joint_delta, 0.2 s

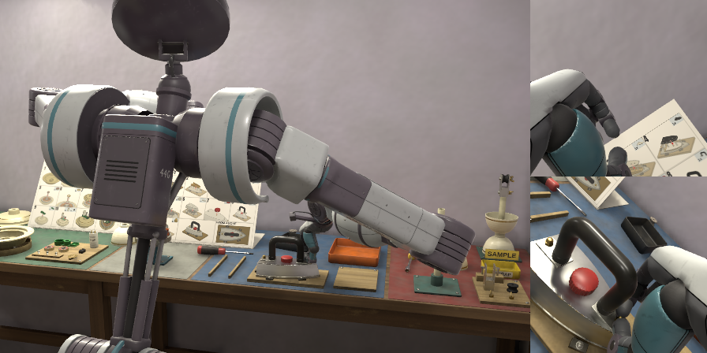R joints 59 52 -59 115 42 -59 31, 641 -158 59, 0 0 -100, 88 47 0, 0, tips 24 47 133, 27 71 136, 9 54 85. L joints 117 54 -101 106 37 -56 74, 849 246 343, 36 2 -93, -93 -4 -37, 5, tips 25 -40 134, 26 -77 136, 9 -54 92. Torso joints 506. Base. Camera -988 -625 677, 92 35 -20, 36 -93 0

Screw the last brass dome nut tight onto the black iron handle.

R490489505513440455596500t505529481i506472479m500500496 L500500500500500500500499t500501500i500500500m500500499
